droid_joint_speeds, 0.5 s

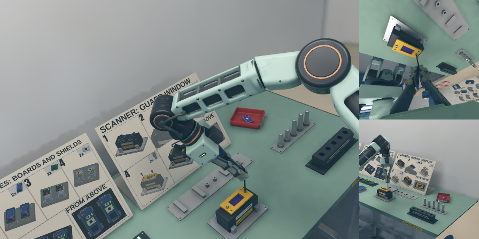R joints 14 54 54 80 131 -105 -7, 483 46 157, -36 -47 -81, 79 -61 0, 3. Torso joints 364. Camera 27 461 793, 71 -41 -57, -59 -79 -16

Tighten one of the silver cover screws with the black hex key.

[0.04, 0.09, -0.10, -0.28, 0.30, -0.08, 0.39, 1.00, 0.000]
